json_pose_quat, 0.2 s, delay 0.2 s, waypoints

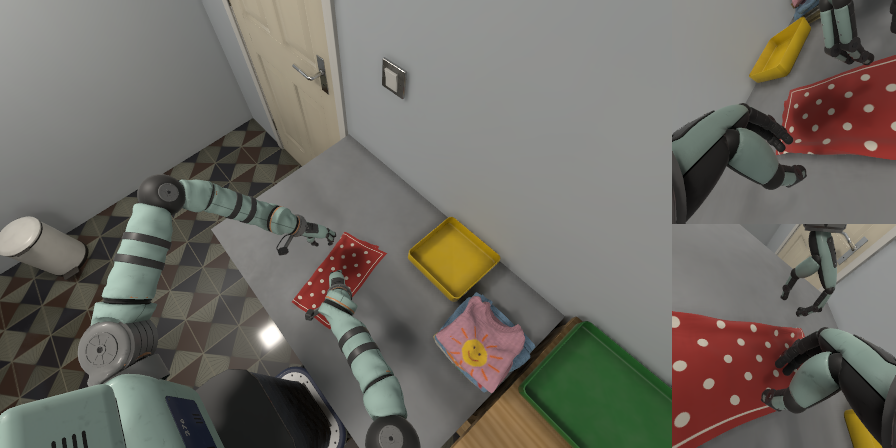R 491 149 65, 1 2 -100, 58 81 2, 29, tips 12 19 104, 18 60 106, 4 60 105. L 546 296 67, 4 -2 -100, -86 52 -5, 29, tips 12 -19 104, 18 -60 105, 3 -60 105. Base. Camera 394 -127 983, 22 43 -88, 78 -61 -11
{"right": {"position": [0.491, 0.149, 0.065], "rotation": [0.002, 0.306, 0.952, 0.010], "gripper": 0.029, "thumb": [0.012, 0.019, 0.104], "index": [0.018, 0.060, 0.106], "middle": [0.004, 0.060, 0.105]}, "left": {"position": [0.546, 0.296, 0.067], "rotation": [0.012, -0.492, 0.870, -0.021], "gripper": 0.029, "thumb": [0.012, -0.019, 0.104], "index": [0.018, -0.060, 0.105], "middle": [0.003, -0.060, 0.105]}, "base": [0.000, 0.000, 0.000]}

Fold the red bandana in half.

{"right": {"position": [0.527, 0.145, 0.062], "rotation": [0.007, 0.404, 0.915, 0.010], "gripper": 0.030, "index": [0.018, 0.061, 0.106]}, "left": {"position": [0.525, 0.279, 0.065], "rotation": [0.013, -0.588, 0.808, -0.019], "index": [0.018, -0.059, 0.105], "middle": [0.003, -0.061, 0.105]}}
